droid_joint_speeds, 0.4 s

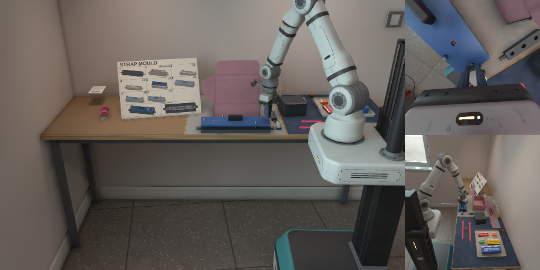R joints 53 32 126 0 23 -20, 315 -335 70, 0 0 -100, -53 -85 0, 15. Torso joints 490. Base. Camera 535 1388 839, 5 -89 -45, -100 -5 -1

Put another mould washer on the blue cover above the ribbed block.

[0.00, 0.04, 0.00, 0.00, -0.04, 0.00, 1.00, 0.000, 0.000, 0.000, 0.000]
